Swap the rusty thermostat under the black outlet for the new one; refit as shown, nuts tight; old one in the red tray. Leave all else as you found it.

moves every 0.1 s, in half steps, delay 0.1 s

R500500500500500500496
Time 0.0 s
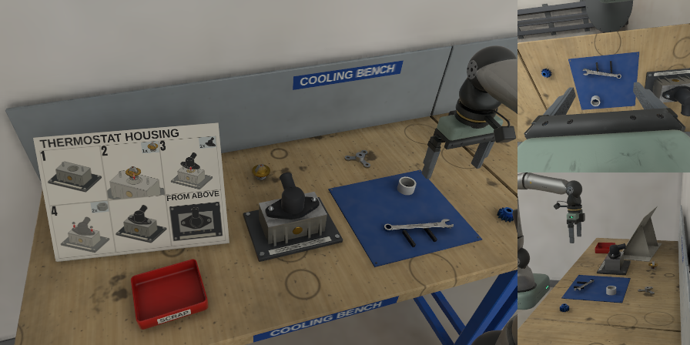C541 R600640413500600500403500474110e606578323

R493502502500506500500
R484506503500514500490
R464512507500530500500
R443518513500550500485
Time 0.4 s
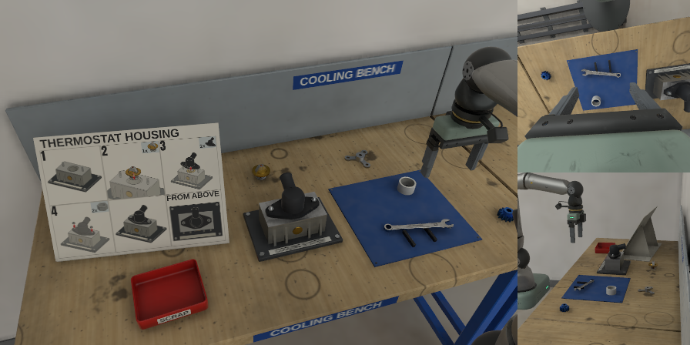C541 R597640414500600500402500482096e606578323

R422524519500568500500
R404530523500584500485
R395534524500592500500
R395534524502594501484
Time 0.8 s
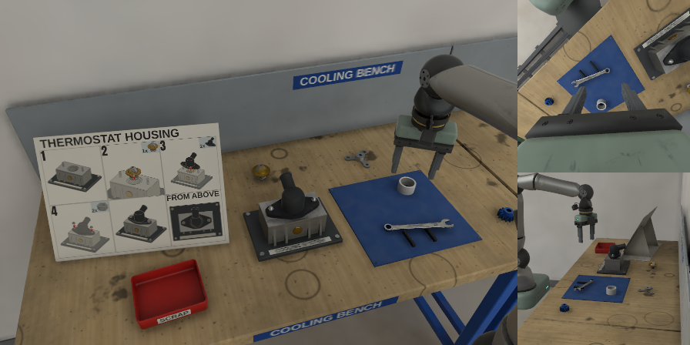C541 R576647419501600499411501545066e600579332

R395532524501594503500
R393534524501594503485
R393534526500594500500
R396532523500594500490
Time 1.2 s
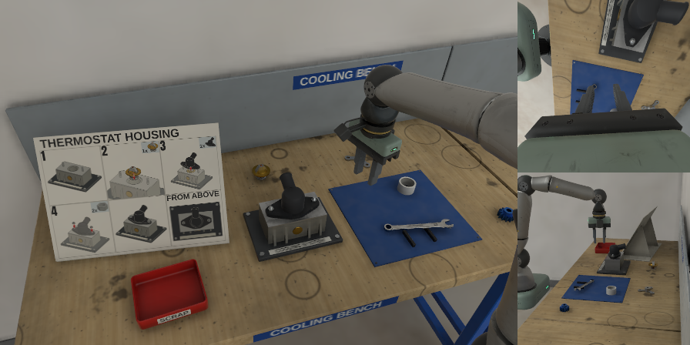C541 R555654424501600500454500589035e594580341

R405530521501586503500
R418526519501572503496
R441520514502554501500
R461512508502536501500
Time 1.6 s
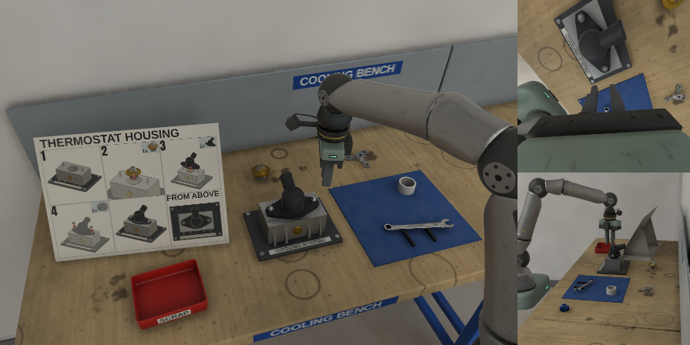C541 R535661428500600500517500599021e582585353

R480504504500518500500
R492502504500506500500
hold
R503500499
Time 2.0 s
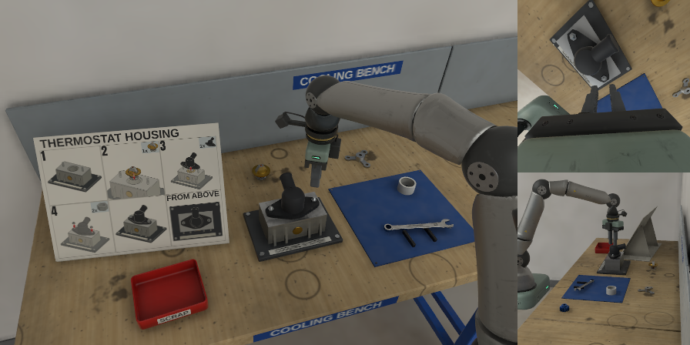C541 R532661429500600500525500597021e580585355

hold
R502506501
R500514500500500500497
R499530502
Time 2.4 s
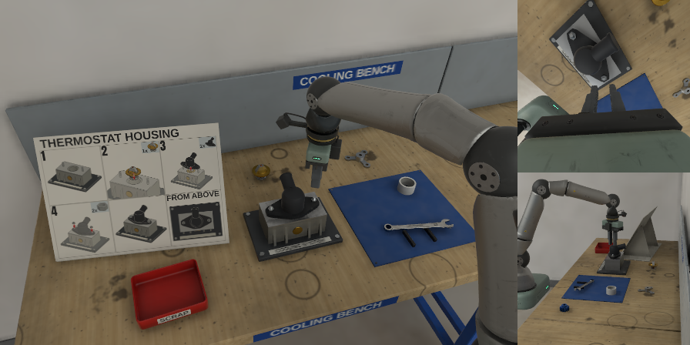C541 R532663429500600500525500597018e580585355

R499546502
R502554501
R502552501
R500542500
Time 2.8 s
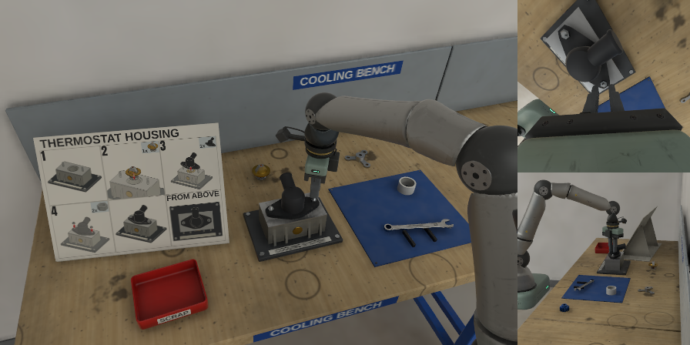C541 R532672429501600500525500597018e579586356

R500528500
R500514500
R500504500
hold
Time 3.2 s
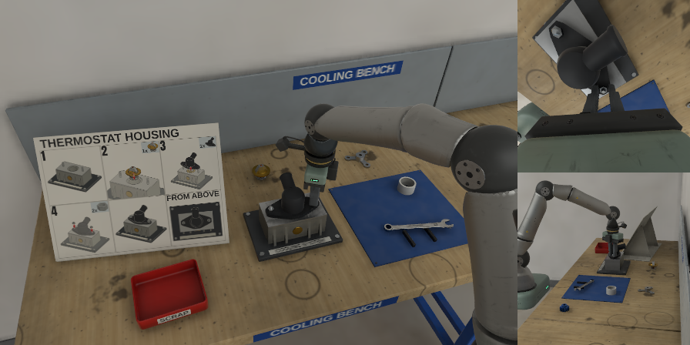C541 R532678429500600500525500597018e578587358

R500500500500500500482
hold
hold
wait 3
R500500500500472500500
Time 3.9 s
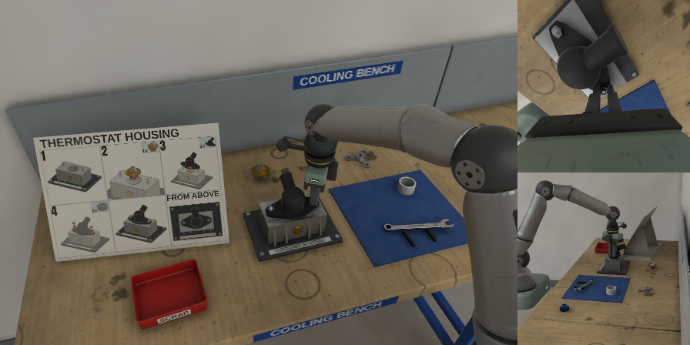C541 R532678429500600500525500597012e578587358

R500500500500442500500
R500500500500418500500
R500500500500402500500
R500500500499396502500
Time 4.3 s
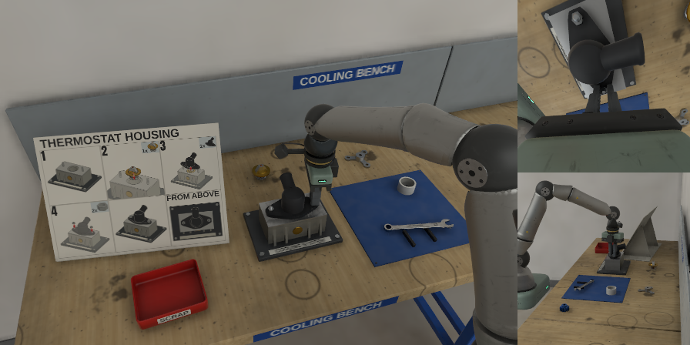C541 R532678429500600500486500599012e579587359

R500500500500394500500
R500500500500392500500
R500500500500392500500
R500500500500392500500
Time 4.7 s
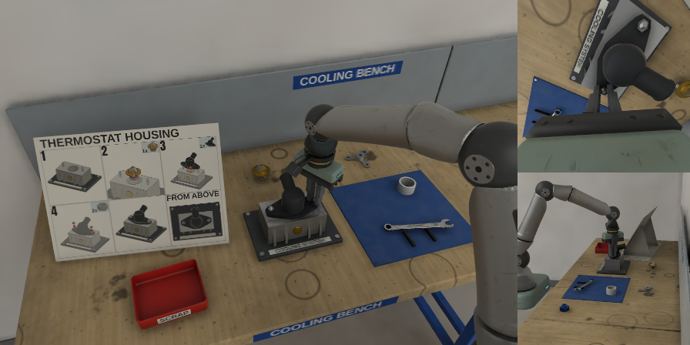C541 R532678429500600500413500549012e582587361

R501500498500394500500
R501500498500394500500
R501500498500394500500
R501500498500392500500
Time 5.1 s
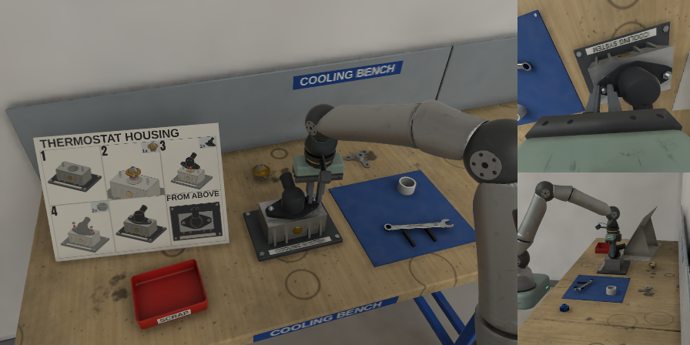C541 R532678429500600500405500470012e585587362

R501500498501392498500
R503500499501394498500
R503500499500394500500
R503500499500392500500
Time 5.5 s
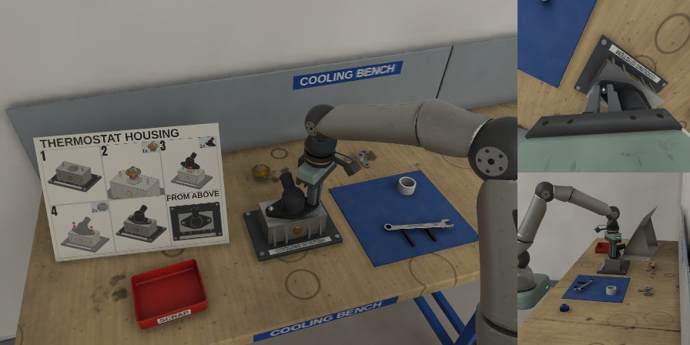C541 R532678429500600500457500410012e588588364

R503500499501394498500
R502500501501394498500
R502500501501392498500
R502500501500392500500
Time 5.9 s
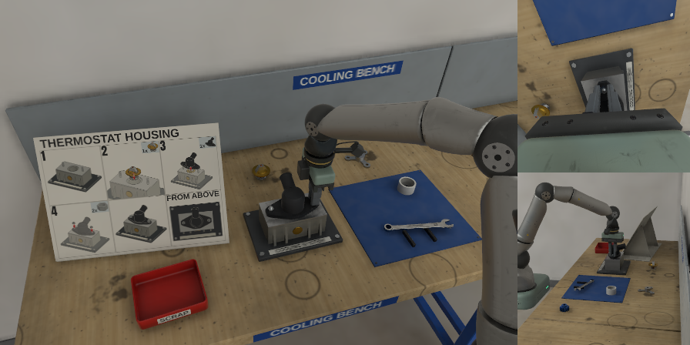C541 R532678429500600500537500407012e590589367

R502500501500394500500
R502500501501394498500
R502500501501396498500
R502500501500412500500
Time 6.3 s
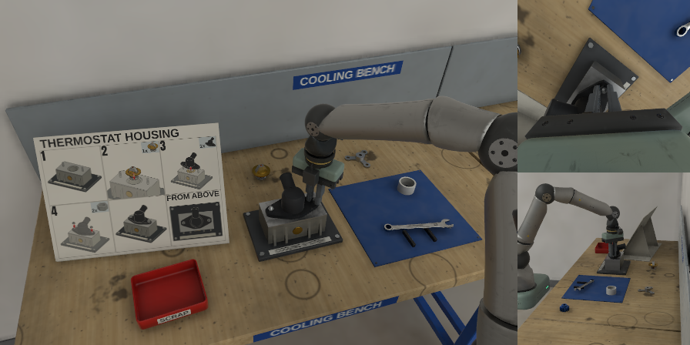C541 R532677429500600500593500463012e594590370

R502500501500432500500
R502500501500462500500
R500500500500488500500
hold
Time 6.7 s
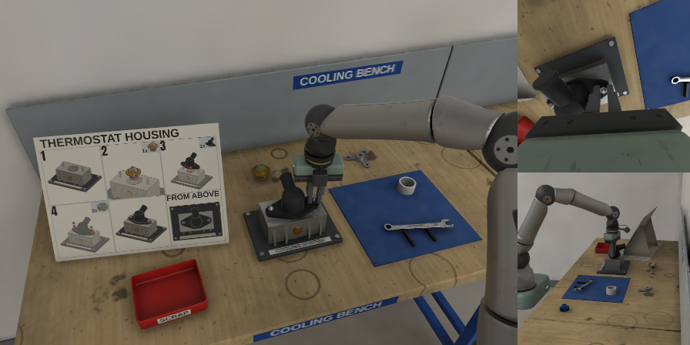C541 R532677429500600500600500505012e596590371

hold
R502500501500500500510
R502500501500500500507
hold
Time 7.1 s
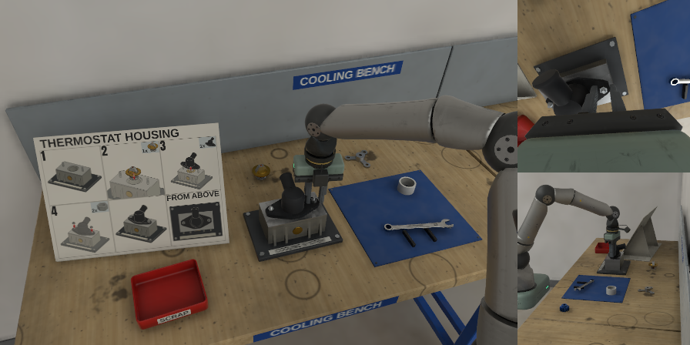C541 R532677429500600500600500505019e596590371

hold
R498500499500516500500
R498500499500544500500
R500500500500572500500
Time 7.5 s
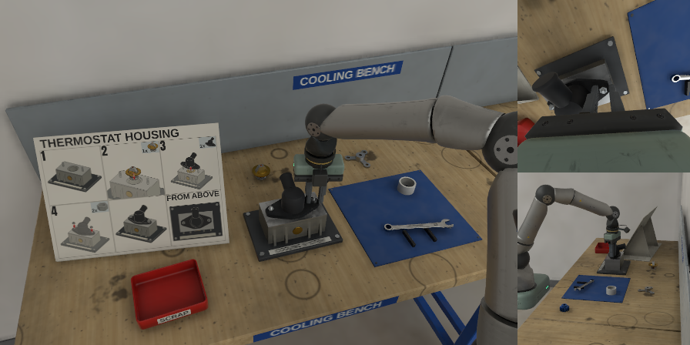C541 R532677429500600500599500489019e595590370

R500500500500594500500
R500500500500608500500
R500500500500612500500
R500500500500612500500
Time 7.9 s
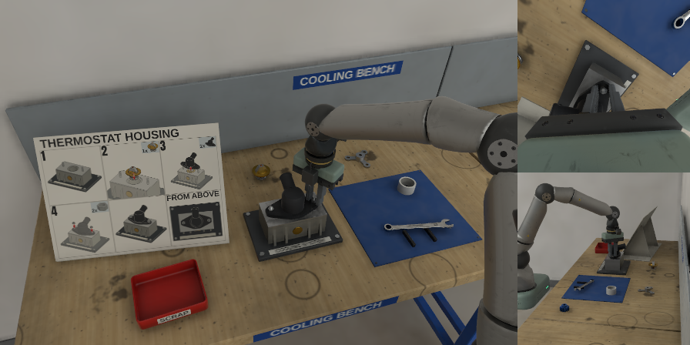C541 R532678429500600500563500422019e591589367

R500500500500612500500
R500498500500612500500
R500500500500612500500
R500500500500612500500
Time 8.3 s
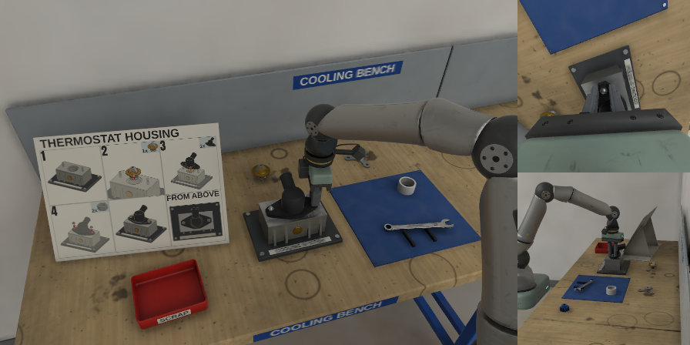C541 R532677429500600500482500402019e588588364

R500500500500612500500
R500500500500610500500
R500500500499610502500
R500500500499612502500
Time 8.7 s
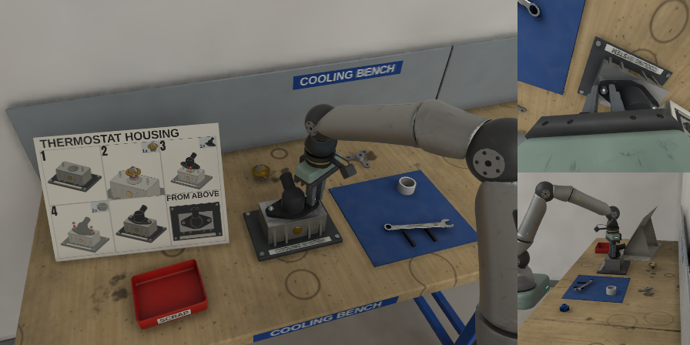C541 R532678429500600500420500440019e585587363

R500500500500612500500
R498500499500612500500
R500500500500612500500
R500500500500612500500
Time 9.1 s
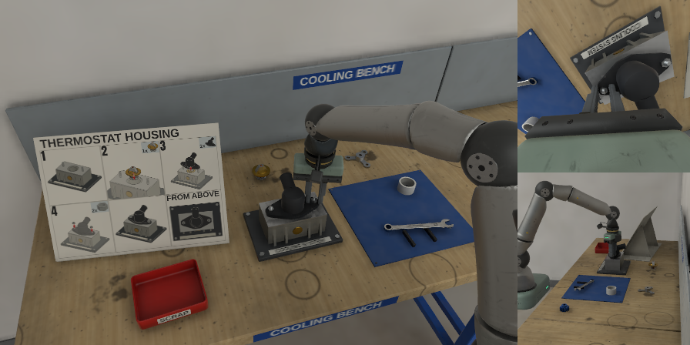C541 R532677429500600500405500532019e582587360

R500500500500612500500
R500500500499612502500
R499500502499612502500
R500500500500612500500
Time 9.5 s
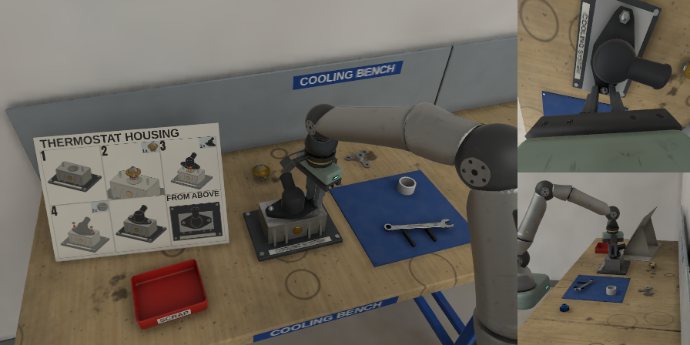C541 R532677429499600500462500593019e579587358

R500500500500612500500
R500500500500600500500
R500500500500582500500
R500500500500556500481
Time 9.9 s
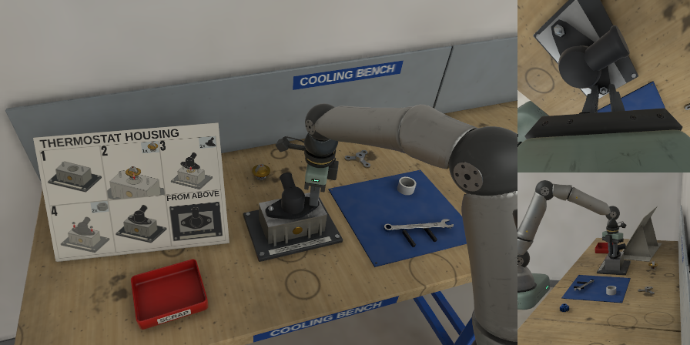C541 R532677429500600500536500593019e576587357

R500500500500524500500
hold
R500500500500500500500
R500500500500484500500
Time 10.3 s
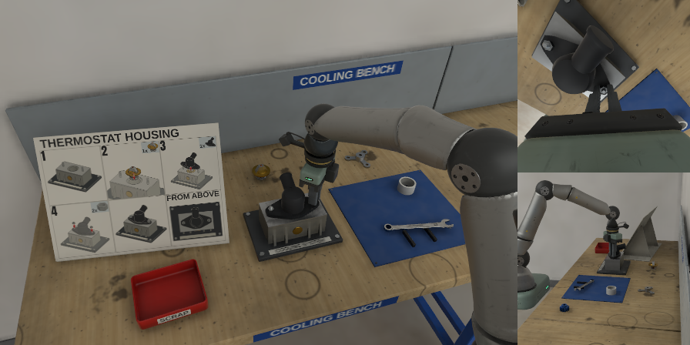C541 R532677429500600500546500589012e576587356

R500500500500458500500
R500500500500430500500
R500500500500408500500e517500512
R500500500500396500500
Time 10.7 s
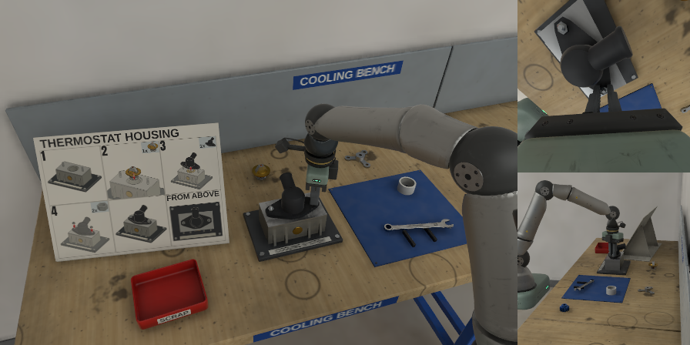C541 R532677429500600500508500600012e577587357

R500500500500392500500
R500500500500390500500
R500500500500392500500
R500500500500392500500
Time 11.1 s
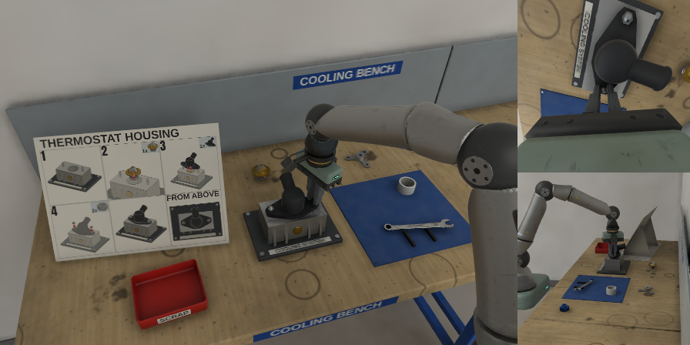C541 R532677429500600500425500566012e581587360

R500500500500390500500
R500500500500390500500
R500500500500390500500
R500500500501392498500
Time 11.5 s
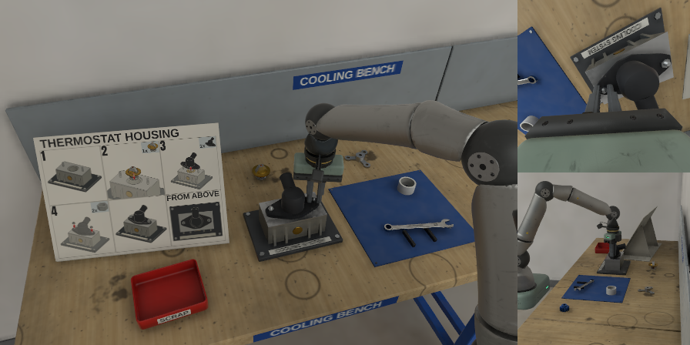C541 R532677429500600500401500488012e584587362

R501500498501392498500
R501500498500390500500
R501500498500390500500
R502500501500392500500
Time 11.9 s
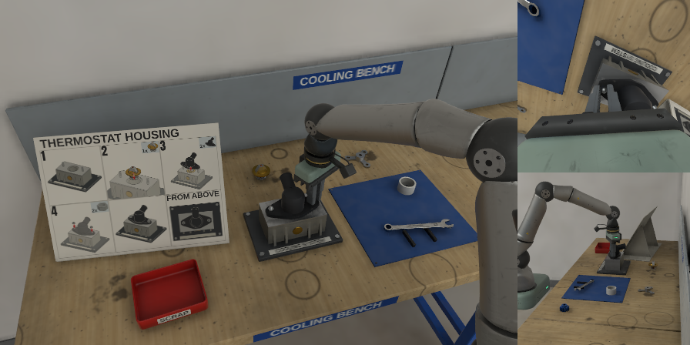C541 R532677429500600500442500418012e586588363

R502500501500392500500
R502500501500390500500
R502500501500390500500
R502500501501392498500
